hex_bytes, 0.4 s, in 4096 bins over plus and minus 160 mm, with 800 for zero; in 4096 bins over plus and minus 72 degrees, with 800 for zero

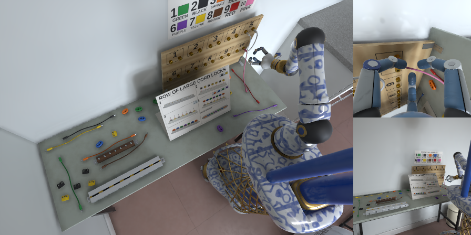R 515 893 833, -55 42 72, -13 81 -57, 26, tips 0 -21 132, 18 10 132, -18 10 132. Base. Camera 1016, 4 91 41, 100 -4 0

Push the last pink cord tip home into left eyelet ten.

81CA2470E64C8ED724D1C800800800800800800800800800800800800
